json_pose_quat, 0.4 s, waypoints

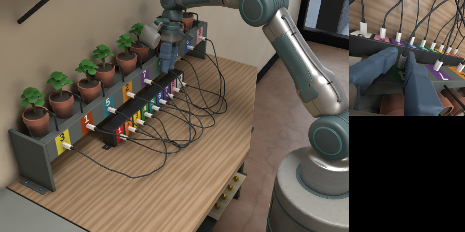R 665 -140 137, -1 30 -95, 2 95 30, 21. Base. Camera -9 1009 886, 39 -71 -58, -87 -49 1
{"arm": {"position": [0.665, -0.140, 0.137], "rotation": [0.006, -0.011, -0.988, -0.151], "gripper": 0.021}, "base": [0.000, 0.000, 0.000]}

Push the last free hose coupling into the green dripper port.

{"arm": {"position": [0.663, -0.140, 0.138], "rotation": [0.004, -0.011, -0.988, -0.151]}}
